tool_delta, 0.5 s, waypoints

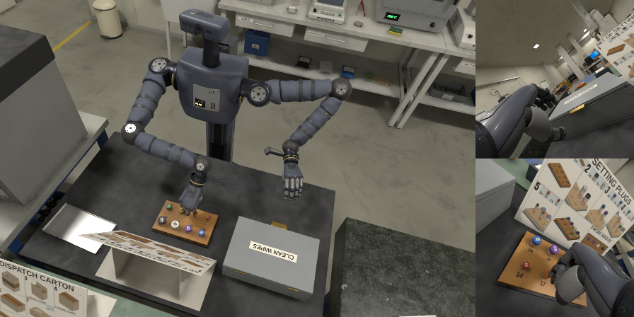R -111 1139 635, 0 100 -1, -45 -1 -90, 0, tips 21 44 80, 18 44 123, 6 44 75, -10 40 66, -22 39 60. L 266 1047 673, -5 69 -72, 4 72 69, 50, tips 15 -15 124, 21 -79 126, 4 -79 125, -12 -80 122, -27 -82 110. Base. Camera 2005, 5 77 63, 100 -6 0

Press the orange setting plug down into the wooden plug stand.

R499500512500500500500t500501500i499504502m500500500r500500500l500500500 L500500501500500500499t500499500i500500500m500500500r500500500l500500500 B500500500
